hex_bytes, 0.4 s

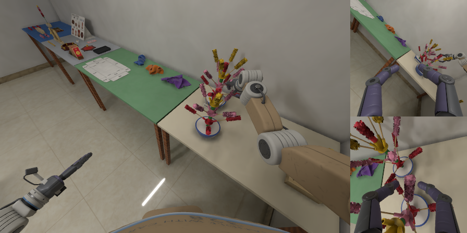R 326 469 596, 16 76 63, 72 35 -60, 40, tips 0 -29 146, 0 28 146. L -344 492 222, 44 16 88, 68 -71 -21, 41, tips 0 29 146, 0 -29 147. Base. Head -6 49. Camera 765, 0 75 66, 100 0 0

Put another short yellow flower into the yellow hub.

810801784800800800AB0800800800800800800800800800800800800ACA800800800800800800800800800800800
